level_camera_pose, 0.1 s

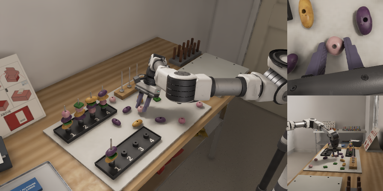R 25 778 985, -28 91 -32, -76 0 65, 31. Base. Camera 1643, 3 58 81, 100 -5 0
R506694496472591468424500565031 B500500500

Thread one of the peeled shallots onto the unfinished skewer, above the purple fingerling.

R503688487473591468424500565028
